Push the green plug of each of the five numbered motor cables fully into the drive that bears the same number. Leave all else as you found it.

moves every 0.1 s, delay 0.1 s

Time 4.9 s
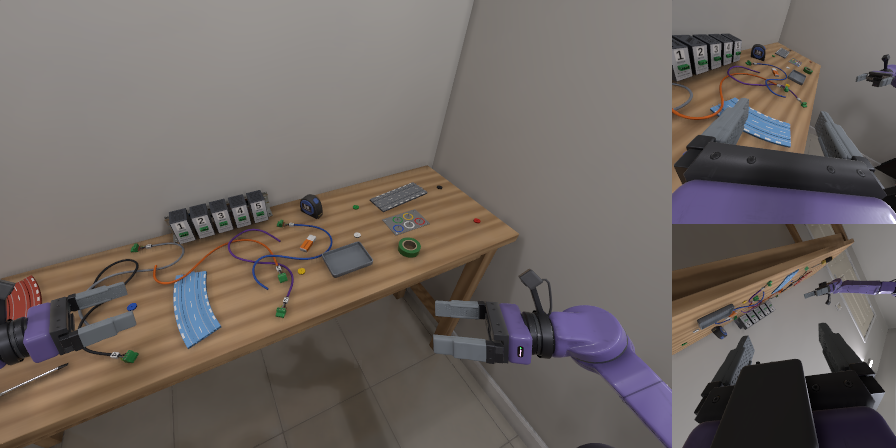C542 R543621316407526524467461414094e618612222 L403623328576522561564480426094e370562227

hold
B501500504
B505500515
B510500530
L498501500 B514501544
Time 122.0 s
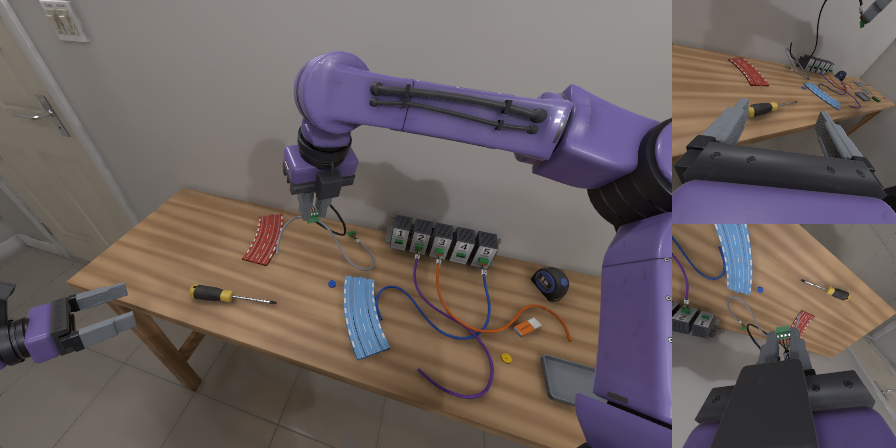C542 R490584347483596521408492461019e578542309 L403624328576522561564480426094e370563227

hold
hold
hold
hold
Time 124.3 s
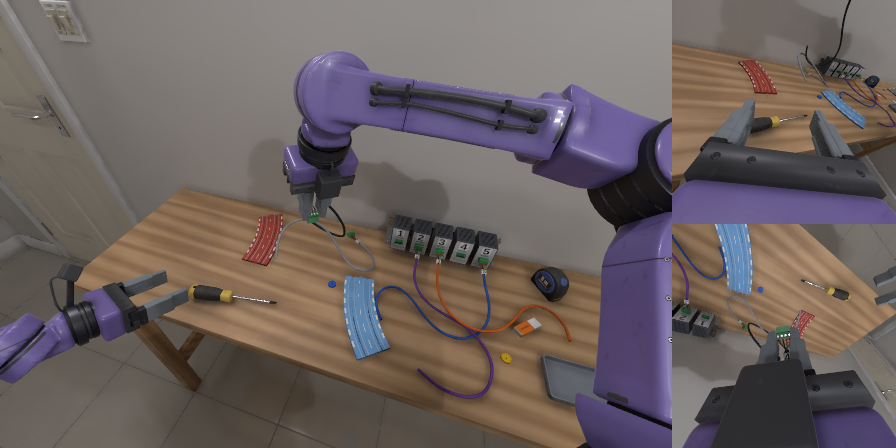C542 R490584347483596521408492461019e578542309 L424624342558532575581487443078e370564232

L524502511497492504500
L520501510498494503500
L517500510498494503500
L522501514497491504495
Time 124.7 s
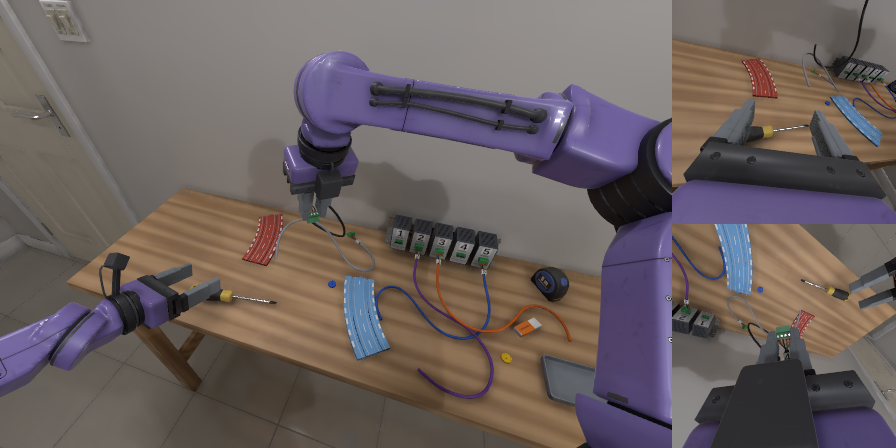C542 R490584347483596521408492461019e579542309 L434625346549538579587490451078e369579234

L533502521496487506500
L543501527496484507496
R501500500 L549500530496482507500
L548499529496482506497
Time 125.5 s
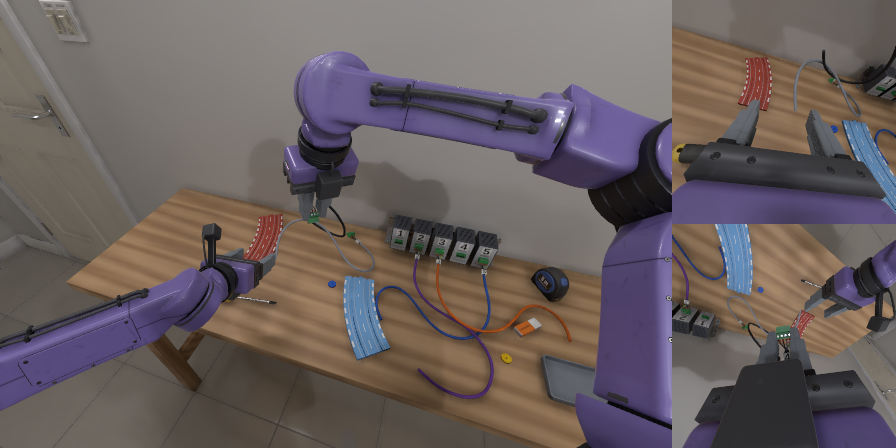C542 R490584347483596521408492461019e578542309 L459627361517551584598499481066e385588265

L510500505499496501500
L504500502499498500497
L501500501499499500497
hold
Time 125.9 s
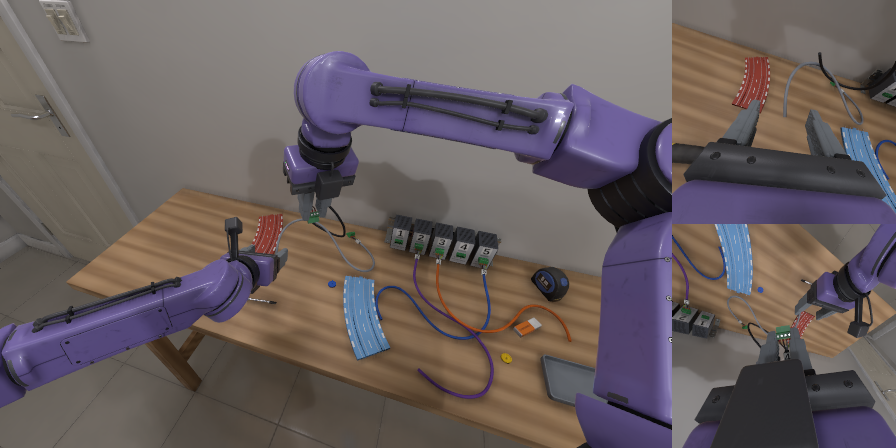C542 R490584347483596521408492461019e578542309 L462627363512553584599500486063e388588269

L501500500
hold
hold
hold
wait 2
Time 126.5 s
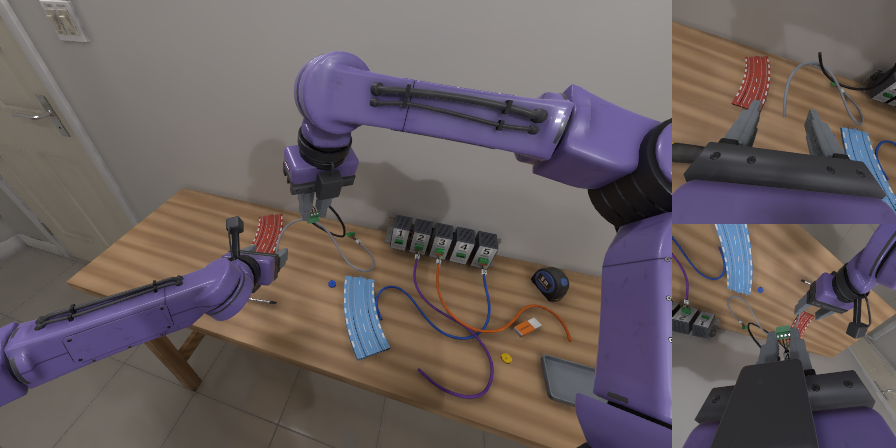C542 R490584347483596521408492461019e579542309 L463627363512553584599500486063e388587269

L502506509501500500490
L503512519501500500478
L505517527
L505517528500500500493
L504515524
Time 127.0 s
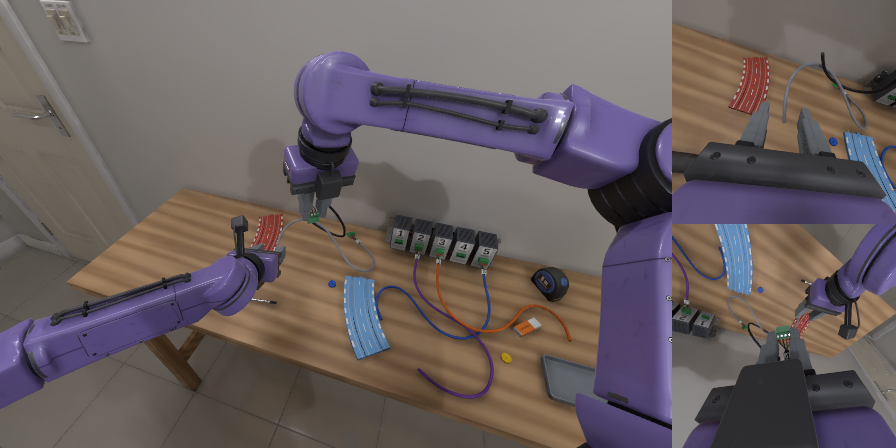C542 R490584347483596521408492461019e579542309 L464631370512553584599500486034e393590273

L503512519
L502507512
L501504506
hold
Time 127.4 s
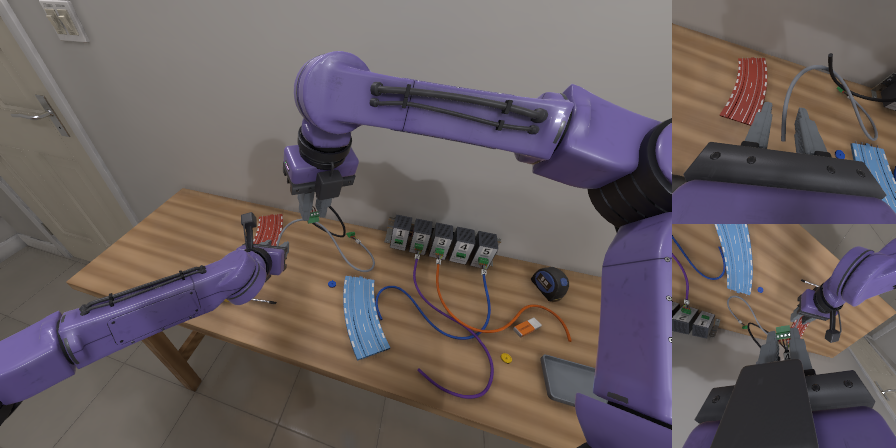C542 R490584347483596521408492461019e578542309 L465635376512553584599500486034e396592275

hold
hold
L500500500500500500466
hold
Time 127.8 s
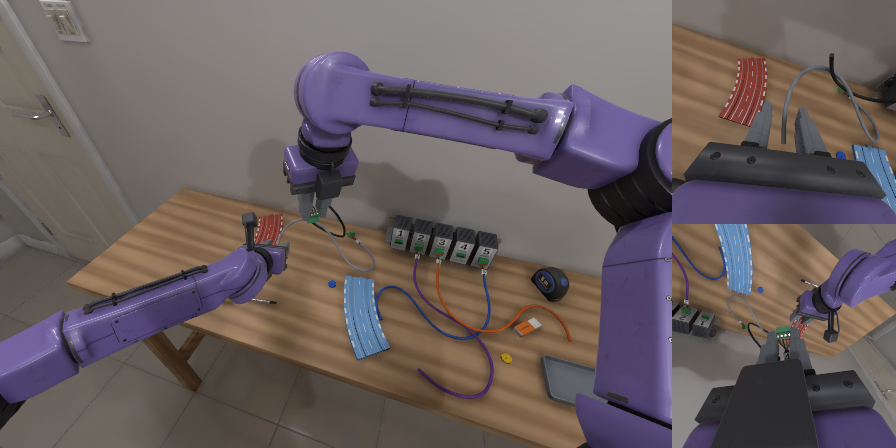C542 R490584347483596521408492461019e579542309 L465635376512553584599500486028e396592275

hold
hold
hold
hold
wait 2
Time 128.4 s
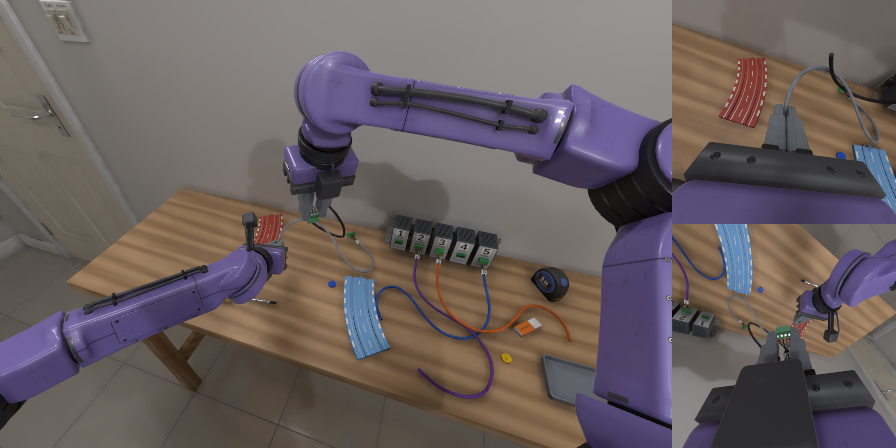C542 R490584347483596521408492461019e578542309 L465635376512553584599500486005e396592275

R504511499501498500500 L500491500502500500500
R509523498501495500500 L500482500503500500500
R513534497500493500500 L500474500504500500500
R515538497500492500500 L501473501504500499500
R515540496500492500500e519524505 L500474501504500499500
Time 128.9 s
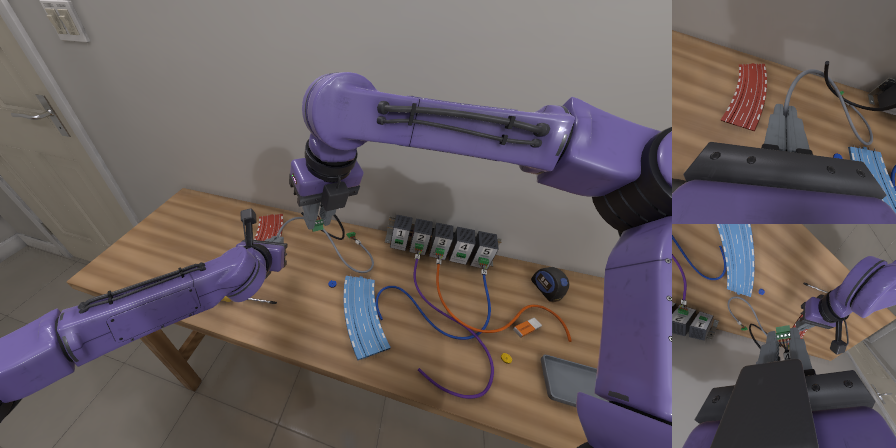C542 R493592347482596521410493456019e584547310 L465629376512550586599500486005e395590275

R514540496500492500500 L500477501503500499500
R514539496500493500500 L500485500
R514537497500493500500 L500492500501500500500
R512532497500494500500
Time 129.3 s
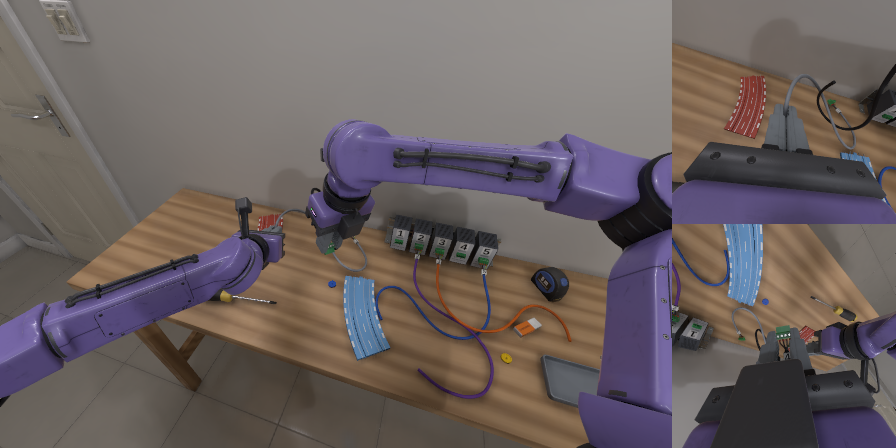C542 R498606345480596519415493448019e590555311 L465622377513547587599500486005e394588275

R509526497500495500500
R506516498
R503507499500498500500
R501501500
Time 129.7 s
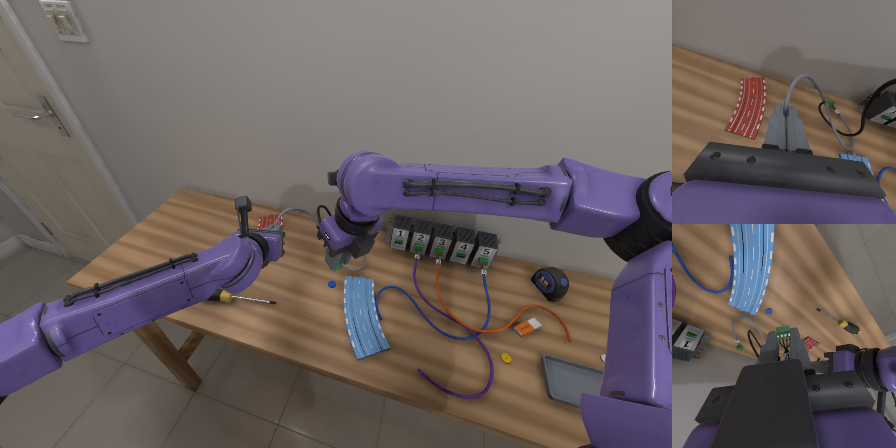C542 R501614345479596518418492444019e593558311 L465622377512547587599500486005e394588274

hold
hold
hold
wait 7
R502506501 L498494493
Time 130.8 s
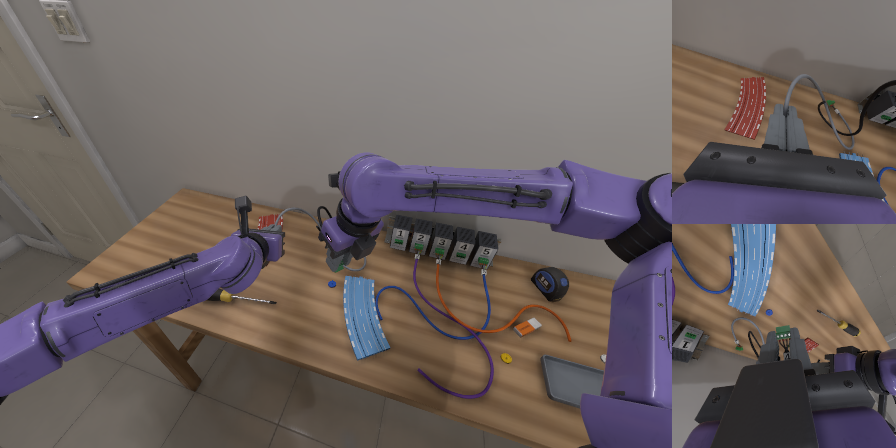C542 R501614345479596518418492443019e593558311 L465622377512547587599500486005e394588275

R503512501 L496488487
R505517502 L494484483
R505518502 L494485484
R505517502e504511501 L496489490
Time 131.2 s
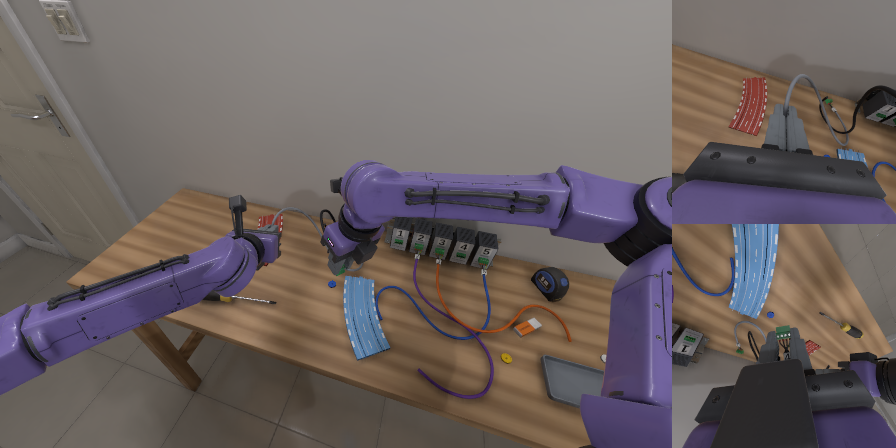C542 R502619346479596518418492443019e594560311 L463618372512547587599500486005e391585272

R505515502 L499495495
R503510501
hold
hold
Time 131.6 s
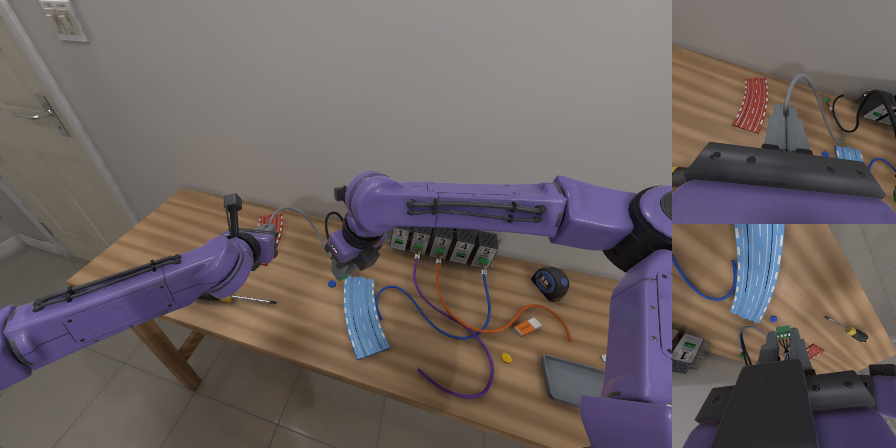C542 R503623346479596518418492443019e595562311 L463616371512547587599500486005e390584271

hold
R500500500
R501498500
R501486500500502500500
R502470500500505500500
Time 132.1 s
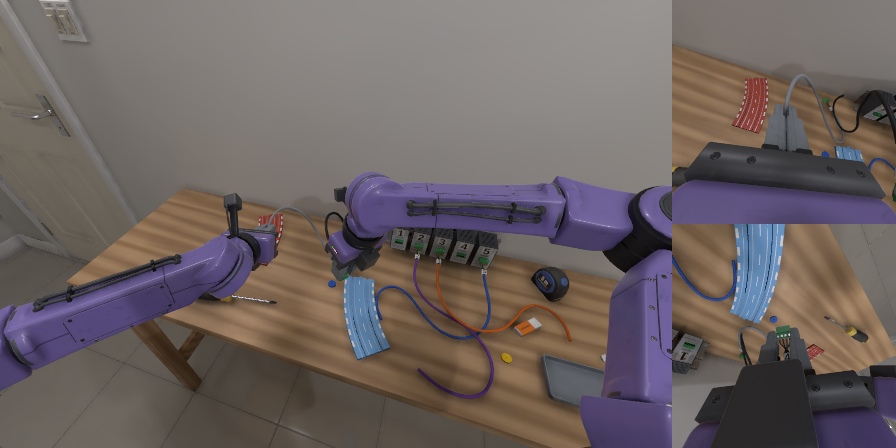C542 R503622346479596518418492443019e595562311 L463616371512547587599500486005e390584271

R503453499500508500500
R504443499500510499500 L500501499
R504438498499513500500e496473491 L502512499497498501500
R503438498499516500500e495474491 L504524499493497501500
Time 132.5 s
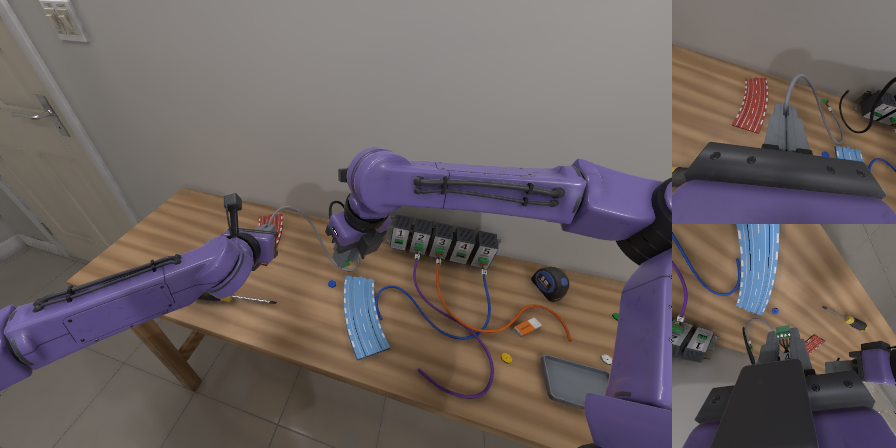C542 R505607346481596520413492451019e595554308 L463617371512547587599500486005e390584272

R502449497497519502500e494476491 L507535499489495501500
R502461497497521502500e494478491 L508540498487495501500
R500473497496522503500 L509542497487495501500
R500479497496522504500 L508543497487495501500
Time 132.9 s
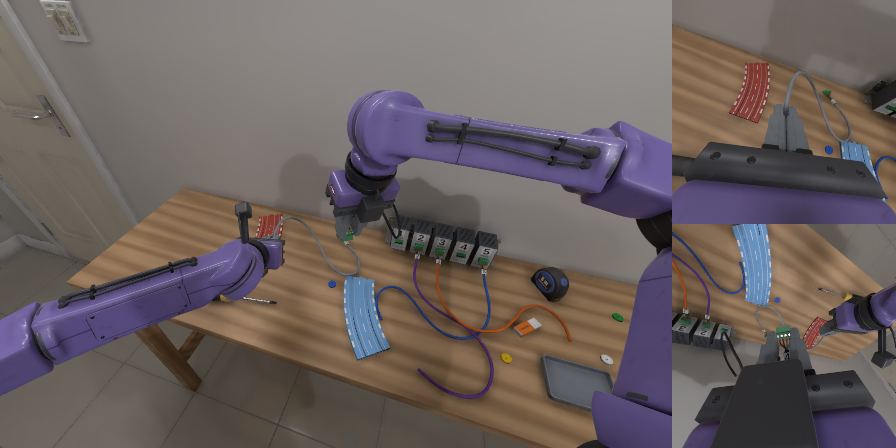C542 R505590345483596521405489472019e593547305 L465628370507558581600500491005e396586276

R499482497496522504500 L509543497487494501500
R499483497496522504500 L509542497487494501500
R499483497497522505500 L509541496487495501500
R499483497497522505500 L508538497488495500500
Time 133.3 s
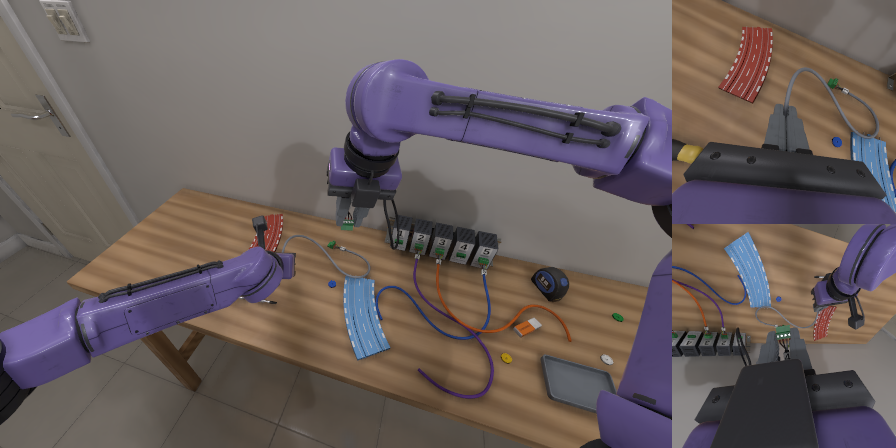C542 R505584344484597520401484498019e592542303 L468643369501570572600500498005e403590280

R499483496498522505500 L507532497489496500500
R499483496498522505500 L506526498491497500521
R499483497499522505500 L503515499495498500500
R499483497499522506500e499490492 L501507499
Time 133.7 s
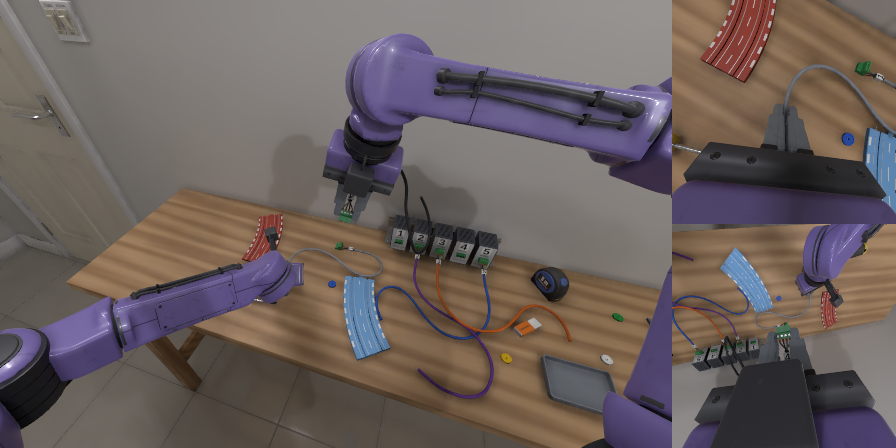C542 R505579343483596522406478524019e591537299 L470654369498578563600500503026e408593283

R499483497499522506500
R499483497499521506500 L500498498
R500485498500519505500 L500489491e493497497
R499486498500517504500 L499477482500500500503
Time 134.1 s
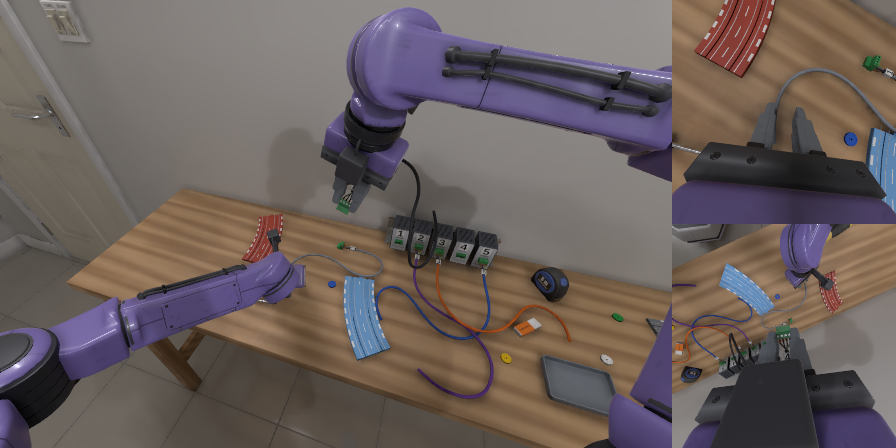C542 R504573342483595526417472548019e591534296 L471655368498578562600500503026e408593283

R499489498500514503500 L492466473500501500500
R499492498500510502500 L481461469501502500507
R500495499500506502500 L466464471502504500500
L453470475502505500506
